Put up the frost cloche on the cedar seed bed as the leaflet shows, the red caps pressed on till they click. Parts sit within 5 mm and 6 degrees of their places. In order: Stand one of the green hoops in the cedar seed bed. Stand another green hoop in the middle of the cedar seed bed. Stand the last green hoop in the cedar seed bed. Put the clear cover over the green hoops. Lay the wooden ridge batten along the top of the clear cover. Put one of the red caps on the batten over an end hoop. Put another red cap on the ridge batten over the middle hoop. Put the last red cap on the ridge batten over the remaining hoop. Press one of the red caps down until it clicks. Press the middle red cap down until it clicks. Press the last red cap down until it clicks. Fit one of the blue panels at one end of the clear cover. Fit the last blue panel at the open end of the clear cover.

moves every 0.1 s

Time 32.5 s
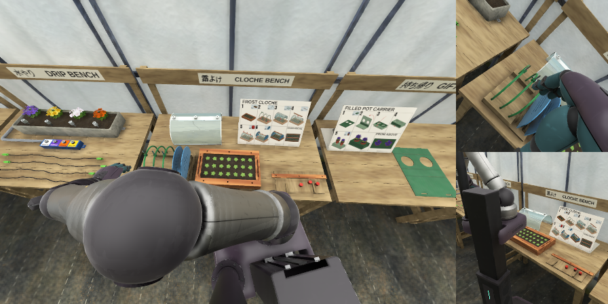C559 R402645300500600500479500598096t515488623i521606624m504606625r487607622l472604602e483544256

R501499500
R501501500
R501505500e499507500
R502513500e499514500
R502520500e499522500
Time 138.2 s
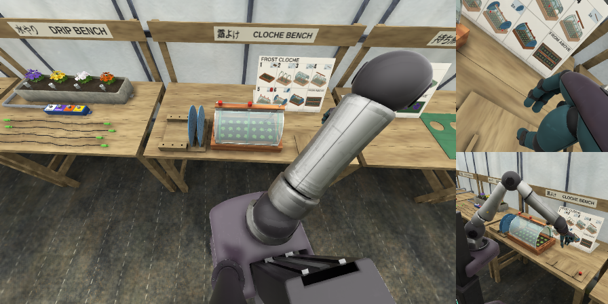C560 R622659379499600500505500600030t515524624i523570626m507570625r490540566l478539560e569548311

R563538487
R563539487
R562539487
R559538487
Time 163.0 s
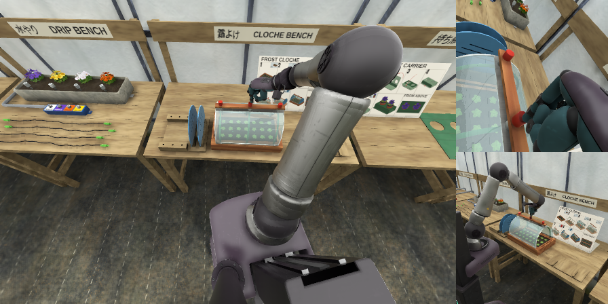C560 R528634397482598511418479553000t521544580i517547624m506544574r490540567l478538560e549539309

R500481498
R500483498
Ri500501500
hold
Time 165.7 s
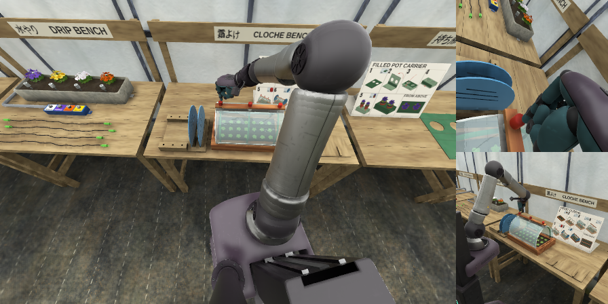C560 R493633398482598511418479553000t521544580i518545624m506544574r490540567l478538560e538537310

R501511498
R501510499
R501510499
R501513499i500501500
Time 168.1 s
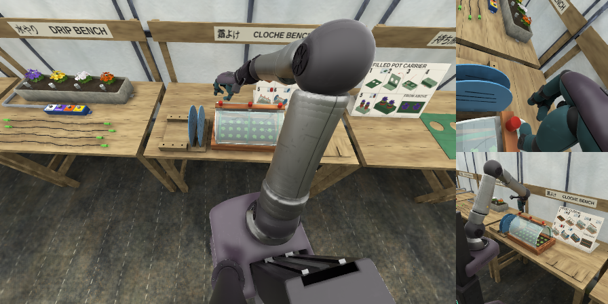C560 R494629398482598511418479553043t517517623i519587629m505564616r490540567l478539560e538536308

Rt497462508m501547519
Rt499481498i504512497m501529503
Rm501511500
hold
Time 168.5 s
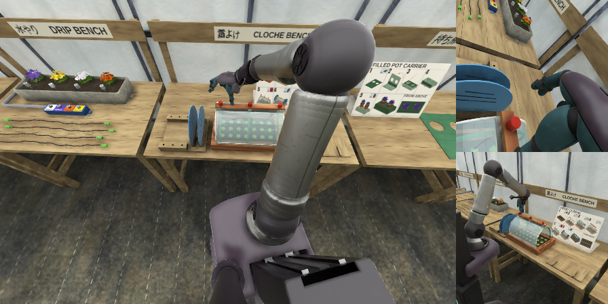C560 R494629398482598511418479553096t515488623i524605625m506605626r490540567l478539559e538536308

hold
R493500496501497498500t500511502i500488501m500489500
R484500492502494496500t500511502
R472501486504490493500t500514501i500488500m500490499
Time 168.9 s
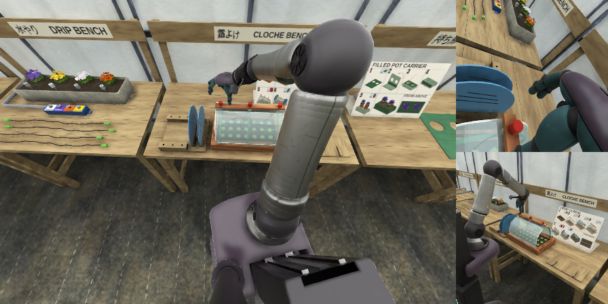C560 R491629397484598512415481549082t515498625i524594626m506596626r490540567l478539559e537536308

R465502482506486491500t500510499i500491499m500489499
R461504480508483489500t500509500i500489500m500488500
R460506480509482488500t500511500i500488500m500488500
R461509480510482488500t500512500i500488500m500488500
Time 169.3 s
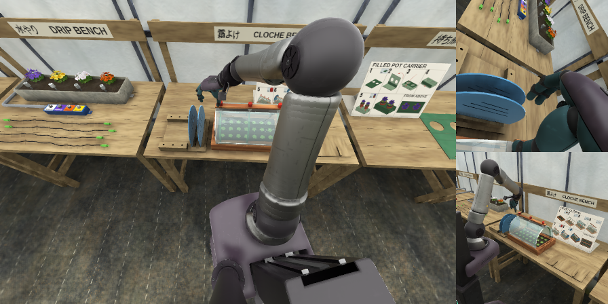C560 R479631392494598518406488532057t515510625i524581626m506583625r490540567l478539559e533535307

R463513481511482489500i500488500m500488500
R466519482511482490500t500509500i500488500m500488500
R470525483511482491500t500509500i500488500m500488500
R478526487509485493500t500510500i500494500m500493500
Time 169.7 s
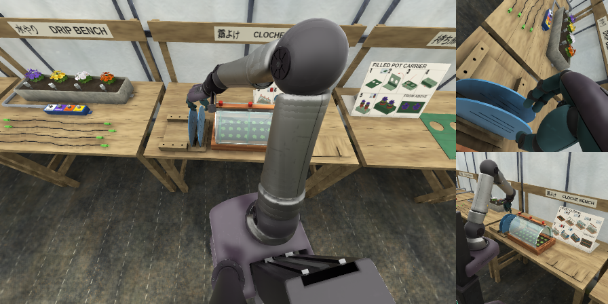C560 R468637387500596529401497511030t515521625i524566626m506568625r490540567l478539559e529536308

R486524491507489495500t500510500i500495500m500495500
R493516495t500502499
R498508497502497499500t501510497i499493498m500493498r500500498l501500499
R500502498t500504499i500498499m500498499r500500499l501500500
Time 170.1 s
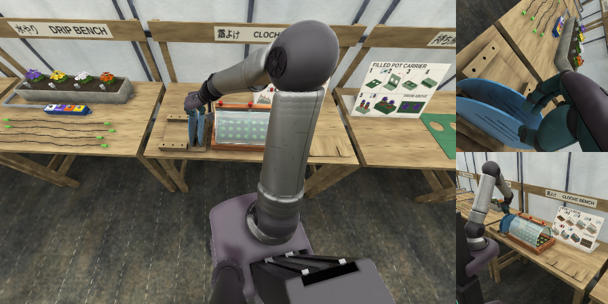C560 R465643385501594534400500503016t516530623i523561625m506563624r490540566l479539559e529538311

Rt501514497i499494498m500494498r500500498l500500499
Rt499498501i501503501m500502501r500500501l500500501
Rt500503499i500499500m500497500r500500499l499500500
R501504499t499493502i501504501m500503501r500500501l500500501e498502503
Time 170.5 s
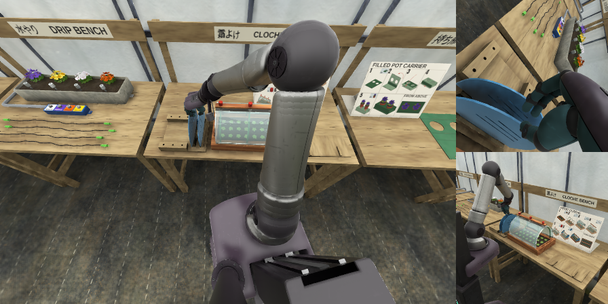C560 R465643385501594534400500503011t516535623i524560625m506561624r490540565l478539559e529538312

R502514500m500502501e499505509
R502522500t500498501i500501500m500501500
R501525500t501506498i499497499m500496499r500500499l501500499
R501520499t500503500i500499500m500499500r499500500l501500500
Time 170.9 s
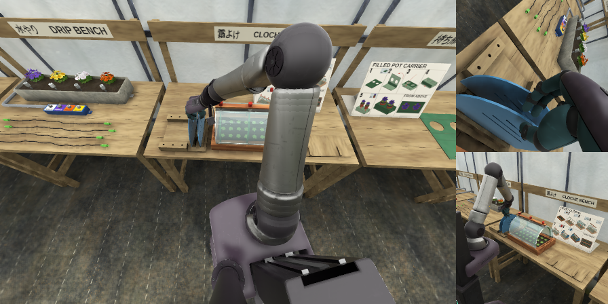C560 R465649385501594534400500503011t516534623i523561624m506561624r490540565l479539559e529540315

Rt501509498i499497499m500497499r500500498l500500498
Rt501513496i499495499m500495498r500500497l500500497
Rt499496501i500501501m500501501r500500501l500500501
Rt499497502i501500501m500498501
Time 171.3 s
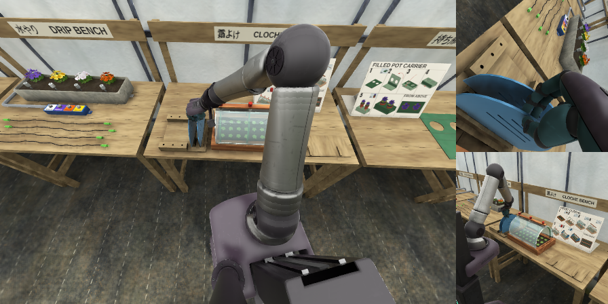C560 R465651385501594534400500503005t516539622i523559625m506559624r490540565l479539558e529541317

Ri501502501m500501501r500500502l500500502
Rt501508498i500497499m500496498r500501498l500500499
Rt502516494i499492497m500492496r500500497l501500497
Rt500502501i500496501m500497501r500500501l500500501
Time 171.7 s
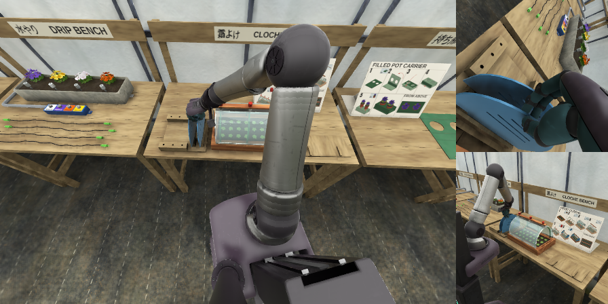C560 R465651385501594534400500503000t516542622i524557624m507557624r490540564l479539558e530541317

Rt499496501i500503501m500502501
Rt500503499i499500500m499500500r500500501l500500501
Rt501512494i499496497m499497497r500500497l501500497
Rt502517494i499491497m499491497l501501497
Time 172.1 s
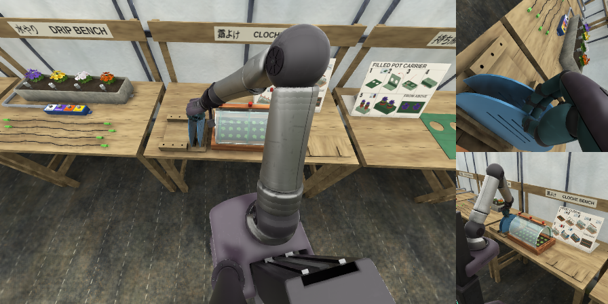C560 R465651385501594534400500503000t516542622i523557624m506557624r490540564l479539558e529541317

Rm500491497r500500497
Rr500500497l501501498
Rt501514495l500500498
Rr500500497l500500498
Rr500500497l500500498
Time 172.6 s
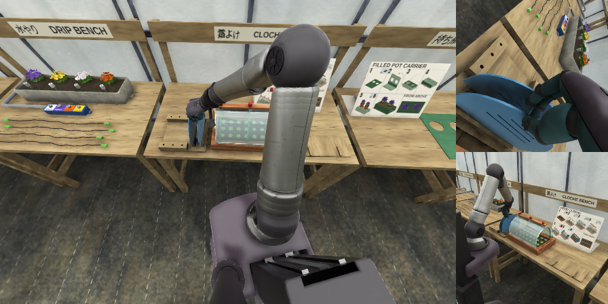C560 R465651385501594534400500503000t516542623i524556625m507556625r490540560l479540555e530541317

hold
Rt501514494r500501498l500501498
R501499499
R501492499
R501483499r500501499l500501498
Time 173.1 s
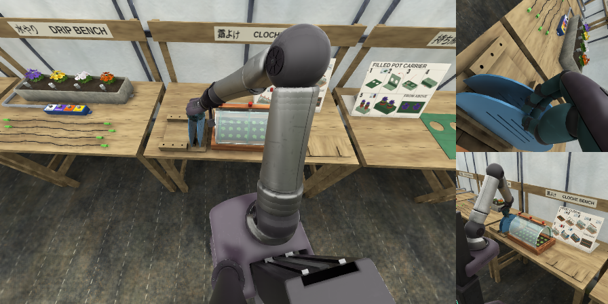C560 R465650385501594534400500503000t516542623i524556625m507556625r490541558l478541552e529541317

R501472499
R502463499
R503452499r499501499
R505441499
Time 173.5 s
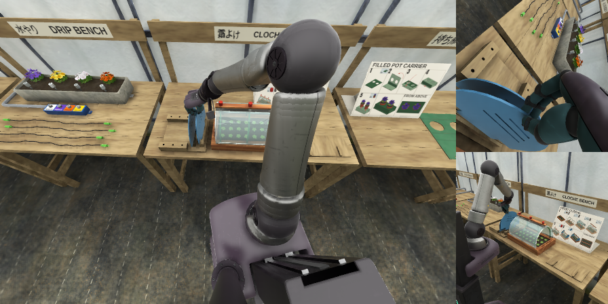C560 R465638385501594534400500503000t516542623i524556625m507556625r490542556l478542551e528537310

R508432499
R512428498
R518427498
R524428497
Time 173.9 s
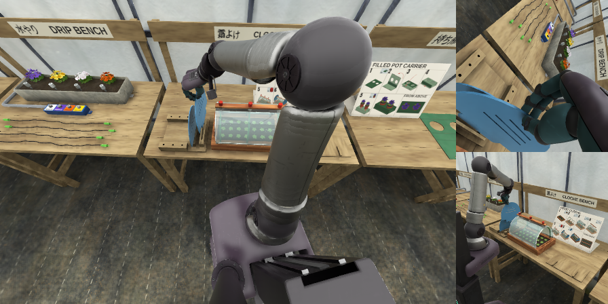C560 R469615385501594534400500503000t516542623i524556625m507556625r490542556l478542551e529532297

R532431497
R538434496
R546439496
R553445495
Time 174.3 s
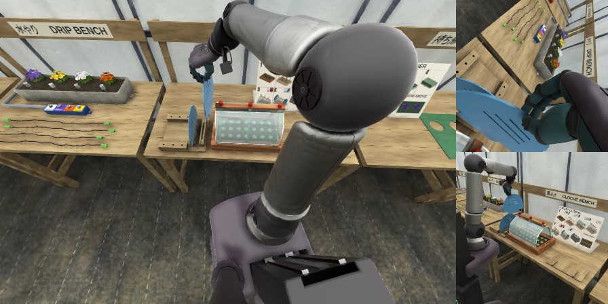C560 R481594384501594534400500503000t516542623i524556625m507556625r490542556l478542551e531529286

R559453495
R564460495
R568467495
R572473496
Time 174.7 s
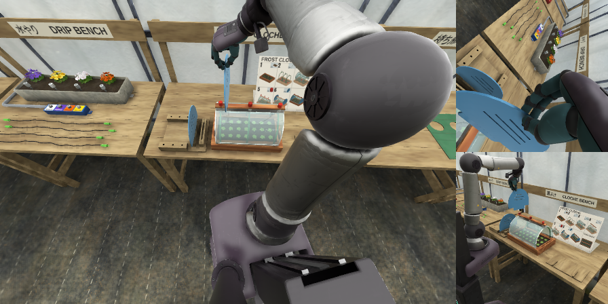C560 R502582383501594534400500503000t516542623i524556625m507556625r490542556l478542551e533528280

R574480496
R575486496
R576493496m499491495r500501499
R576498496
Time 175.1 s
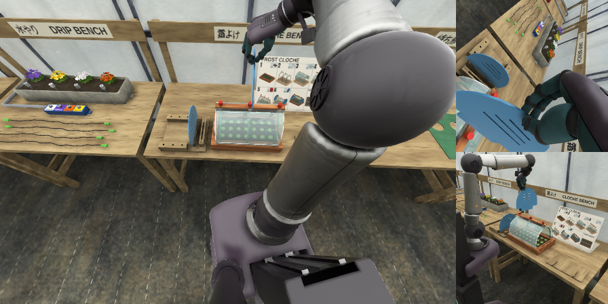C560 R526577382501594534400500503000t516542623i524556625m506556625r490543556l478542551e534528281

R576504497
R575510497
R574516498
R572522499
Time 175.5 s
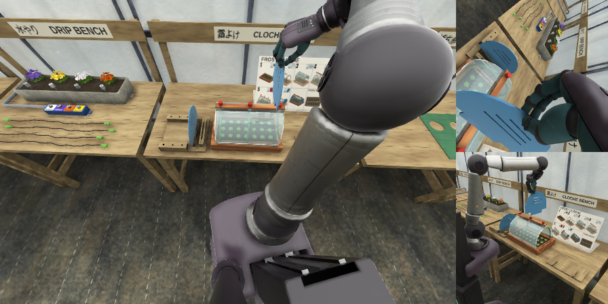C560 R550581381501594534400500503000t516542623i524556625m506556625r490543556l478542550e539529287

R569530499
R565537500
R557546501
R548554502
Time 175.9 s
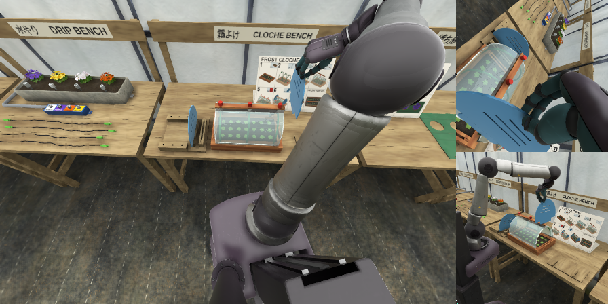C560 R571593382501594534400500503000t516542623i524556625m506556625r490543556l478542550e546532296

R535563503e520514527
R523568504e517514526
R508570505e512513524
R496568505
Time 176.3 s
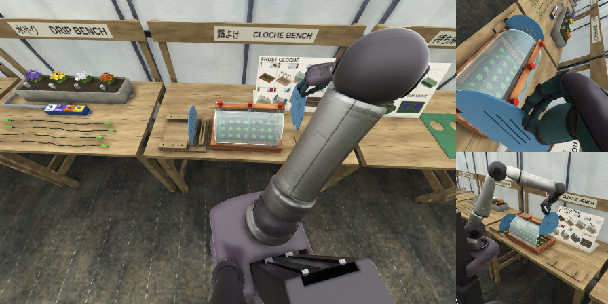C560 R578616384501594534400499503000t516542623i524556625m506556625r490543556l478542550e552537304

R489559504
R486548502
R488535501
R491526499
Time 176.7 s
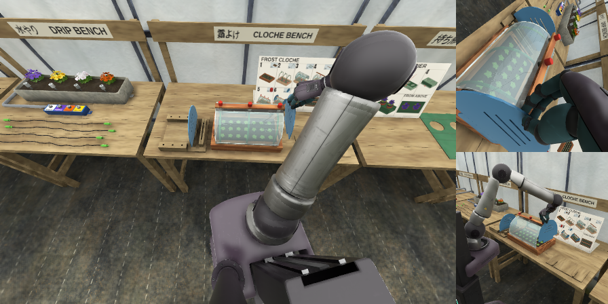C560 R574631385501594534400500503000t516542623i524556625m506556625r490543556l478542550e554540309

R493520499
R494517499
R494516499
R494514499
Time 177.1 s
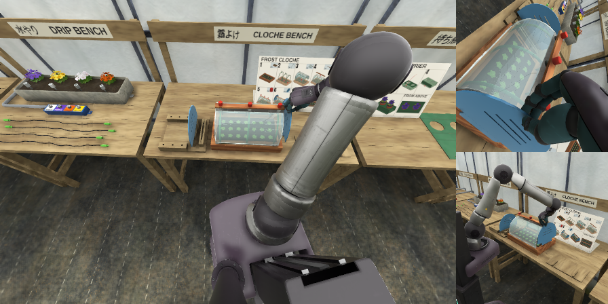C560 R572638385501594534400500503000t516542623i524556625m506556625r490543556l478542550e555541311

R496509499
R498504499
hold
hold
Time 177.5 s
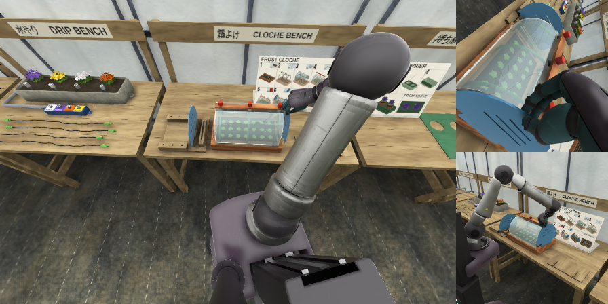C560 R572639385501594534400500503000t516542623i524556625m506556625r490543556l478542550e555542311

hold
R498500498501499500500
R497501498502499500500
R495502498503498500500
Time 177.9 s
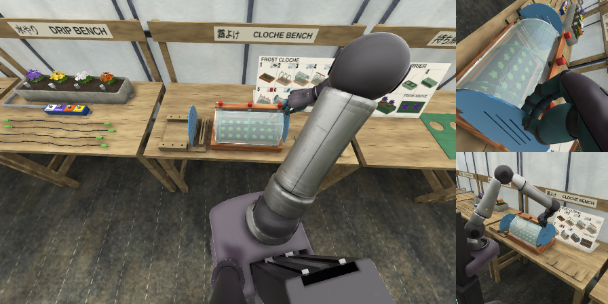C560 R571640385501594535400500503000t516542623i524556625m506556625r490543556l478542550e555541311

R494502498503498500500
R493503498504497500500
R493503497504497500500
R494503497
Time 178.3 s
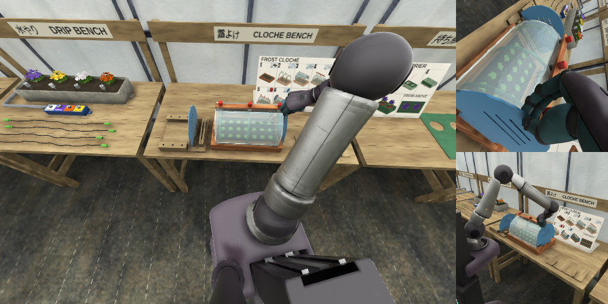C560 R569641385500592539400500499000t516542623i524556625m506556625r490543556l478542550e555541311

R496503498502499500500
hold
hold
hold
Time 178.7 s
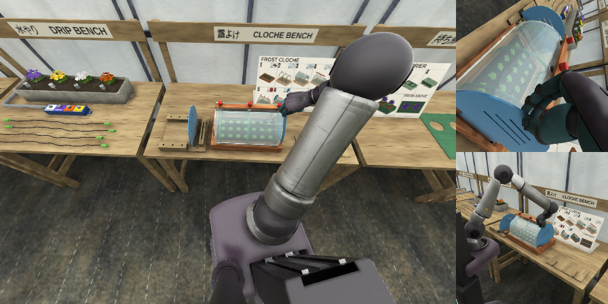C560 R568642385499592540400500499000t516542623i524556625m506556625r490543556l478542550e555541310

hold
hold
hold
R500499499501500500500
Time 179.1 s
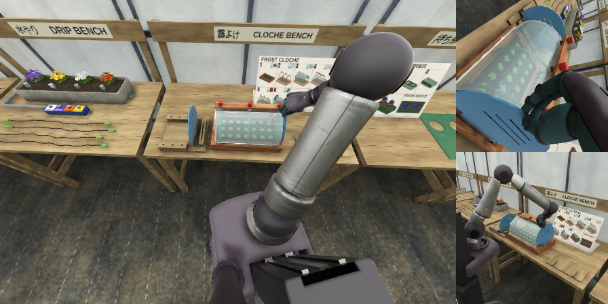C560 R568642385499592540400500499000t516542623i524556625m506556625r490543556l478542550e555541310

hold
hold
R500499498501500500500
hold
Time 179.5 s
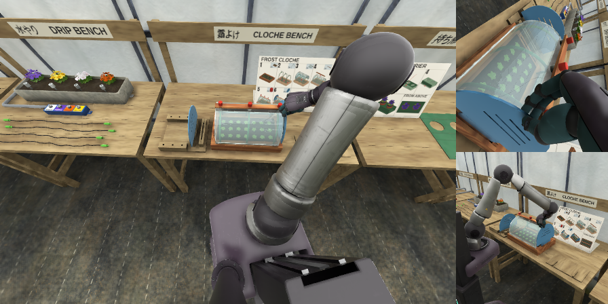C560 R568642385499591540400500499000t516542623i524556625m506556625r490543556l478542550e556541310

hold
R500499499501500500500
R500501499
R500503499
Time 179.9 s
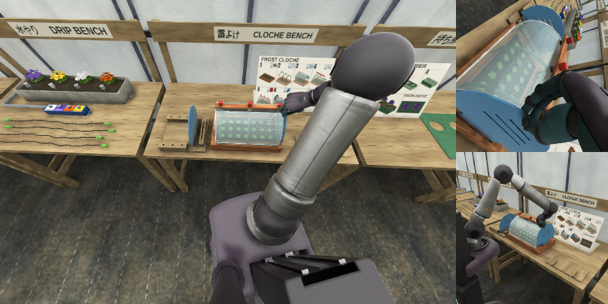C560 R568642385499591541400500499000t516542623i524556625m506556625r490543556l478542550e556541310

R500506498
R500507498
hold
R500502499
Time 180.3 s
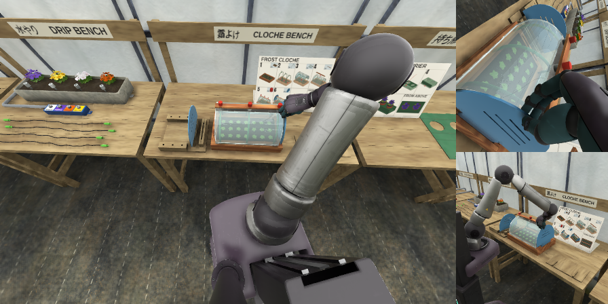C560 R568644385499591541400500499000t516542623i524556625m506556625r490543556l478542550e556542311

R500500499
hold
hold
R504500499
R507501499500499500500
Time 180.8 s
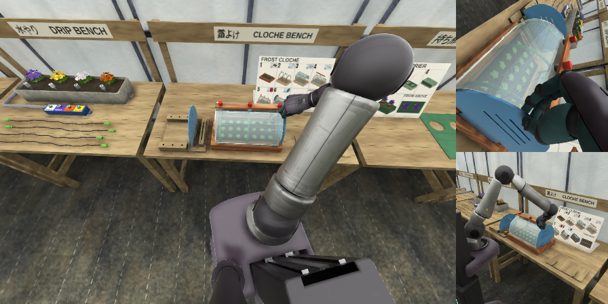C560 R569645385499591541400500499000t516542623i524556625m506556625r490543556l478542550e557542311

R508502499
R505504499
R502505499
R500505499
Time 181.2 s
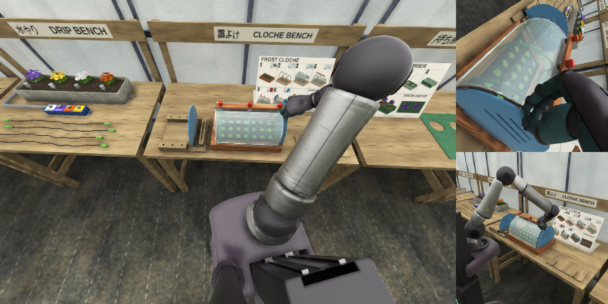C560 R571646385499591541400500498000t516542623i524557625m506556625r490543556l478542550e558543312

hold
hold
hold
hold
Rt501507498i499496499m500495498
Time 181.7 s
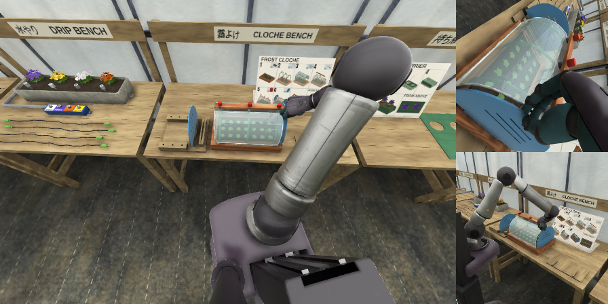C560 R570647385499591541400500498000t516542623i524557625m506556625r490543556l478542550e558543313

Rt499500500i500499500m500499500
Rt500498500i500502500m500502500
Rt500496500i500504500m500505500
Rt500493500i500507500m500507500r500499502l500499501
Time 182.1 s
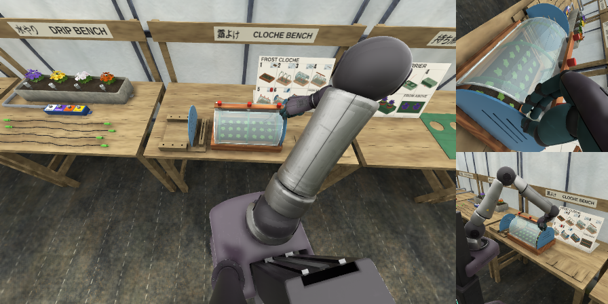C560 R570647385499591541400500498005t516539623i524559625m506559625r490543556l478542550e558543313

R500500499t499492500i500507500m500506500r500497503l501498505
Rm500504500r500498506l500499504
Rt499496501i500504501m500503501r500499504l501498504
R499499499t500498501i500504501m500503501l500499504
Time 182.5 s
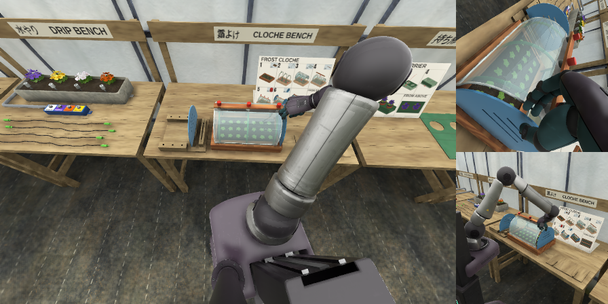C560 R571647385499591541400500498017t515531624i523563625m506563625r490541561l478540555e558543313

R499498499i500504501r500500502l501499504
R500494499r500500502l501500504
R500488499m500502501r500500502l501500502
R501486499i501503501m500500501r500500502
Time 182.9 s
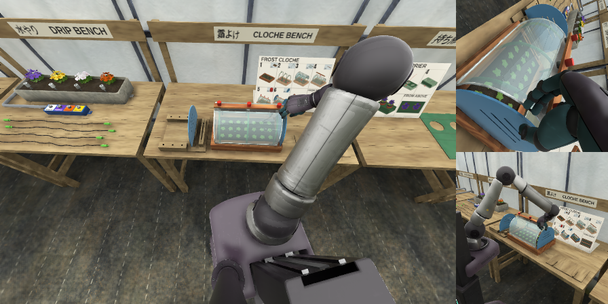C560 R571645385499591541400500498020t515531625i524567626m506565626r490541563l479539559e558543312

Ri500499500m500499500r500500502
Ri500497500m500498500r500500502
hold
Ri500498500
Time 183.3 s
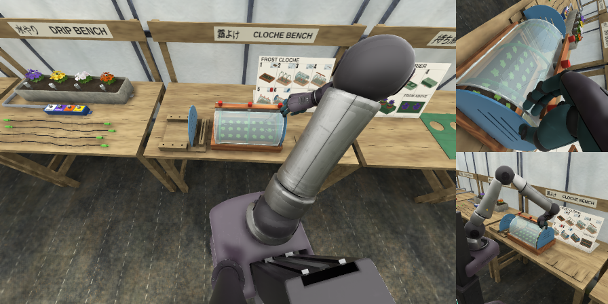C560 R571643385499591541400500498018t515531625i524564626m506564626r490541565l479539559e557542311

Ri500499500
R499498498
R497491495
R492484491
R480475485
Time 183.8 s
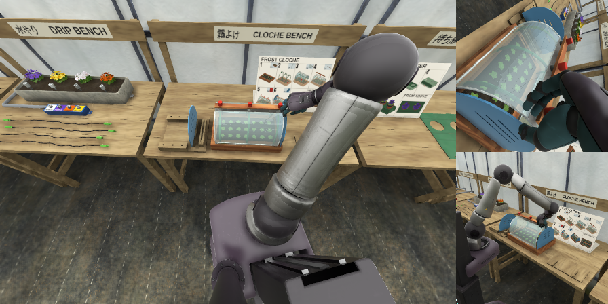C560 R570640383499591541400500498018t515530625i524564626m506563626r490541565l479539559e556541309

R466472481
R450475484499501500500
R438483490
R431492498498501500500
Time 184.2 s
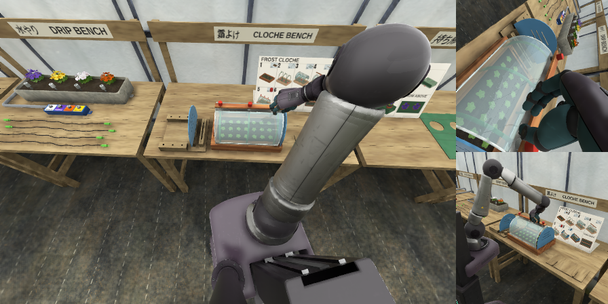C560 R554633379499592540400500499018t515530625i524564626m506563626r490541565l479539559e548534301

R428499502
R428503505498501500500
R428505506
R428505506499501500500e481498500
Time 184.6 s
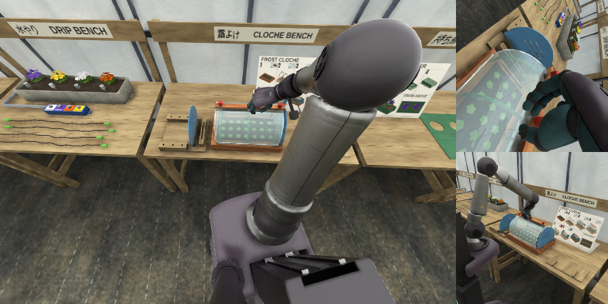C560 R531634381500592538400500500018t515530625i524564626m506563626r490541565l479539559e541532297

R428506506499501500500
R428506505
R428506505499501501500
R428506505
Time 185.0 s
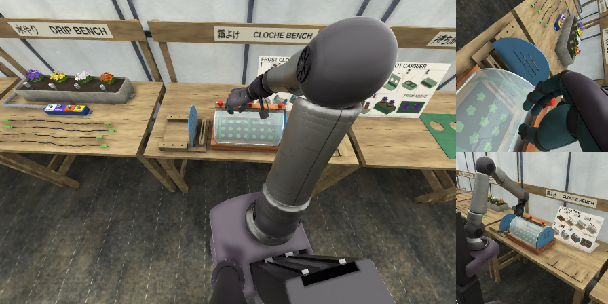C560 R507636383501593537400500501018t515530625i524564626m506563626r490541565l479539559e536532298

R429506504499501501500
R429506504
R428506503499501500500
R428506502
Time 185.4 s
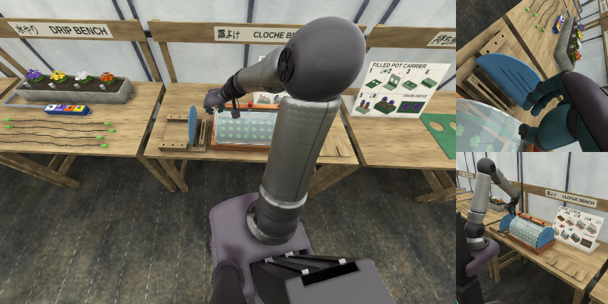C560 R484639385501594535400500502018t515530625i524564626m506563626r490541565l479539559e531534303

R428506501499501500500
R431507500
R436507500e471511516
R449507500500500501500e474510513
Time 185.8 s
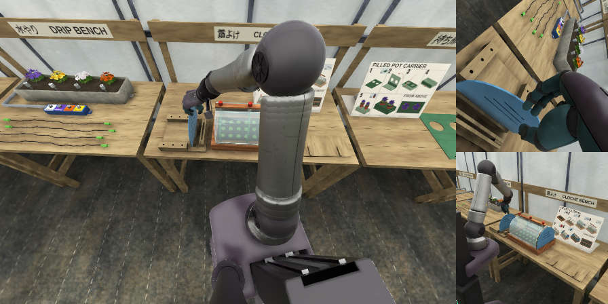C560 R461641385502594534400501503018t515530625i524564626m506563626r490541565l479539559e523537308

R464507500
R480505499
hold
hold
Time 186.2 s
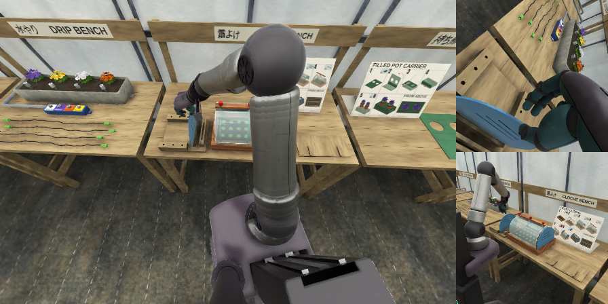C560 R454643385501594534400500503018t515530625i524564626m506563626r490541565l479539559e518539311

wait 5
R502498500
hold
hold
hold
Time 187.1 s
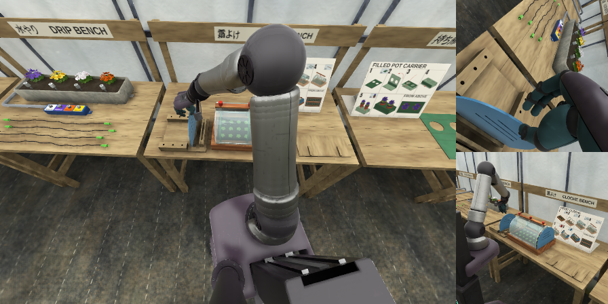C560 R454643386501594534400500503018t515530625i524564626m506563626r490541565l479539559e518539311

R501509499
R501518500t500502499i500498499m500498499
R502525500t500501500i500498500
R502523500t500501500m500499500
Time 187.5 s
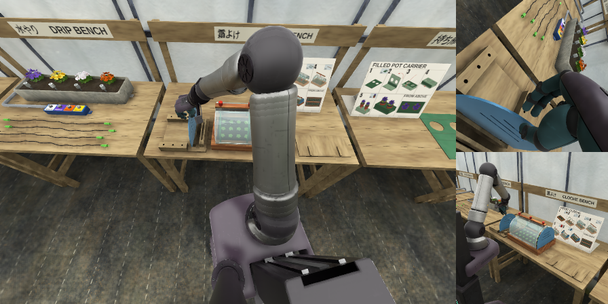C560 R454648386501594534400500503015t515532624i524562625m506562625r490541566l479539559e518541314

R502516499
hold
hold
Rt500505500i500494500m500494500
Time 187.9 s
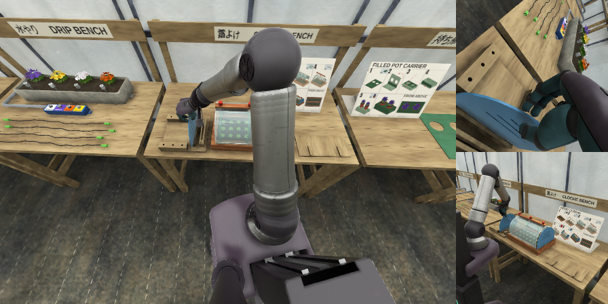C560 R454651386501594534400500503015t515532624i524562626m506562626r490541565l479539559e519542317

hold
Rt500505500i500494500m500494500
Rt500505500i500493500m500494500
Rt500504500m500494500
